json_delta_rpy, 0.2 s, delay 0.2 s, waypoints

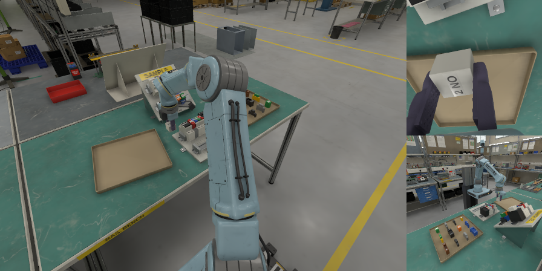R 601 -186 124, 0 0 -100, -100 10 0, 35. Base. Camera 5 132 654, 58 -48 -66, -63 -77 0

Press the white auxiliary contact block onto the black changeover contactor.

{"arm": {"position": {"x": -1.0, "y": -148.9, "z": 18.1}, "rotation": {"roll": -0.1, "pitch": 0.0, "yaw": 4.6}, "grip": 0.35}, "base": {"forward": 0.0, "left": 0.6, "turn_left": 0.0}}
